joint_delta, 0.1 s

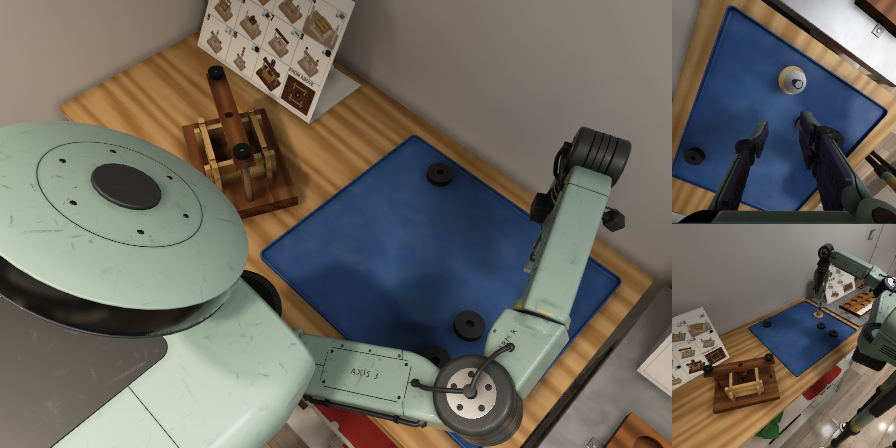R joints 73 110 -74 88 -70 106 80, 688 -227 202, 0 0 -100, -87 -49 0, 40. Torso joints 610. Base. Camera 54 -348 1046, 42 39 -82, 70 -71 2

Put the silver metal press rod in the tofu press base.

R508494484451476499435500 B500500500
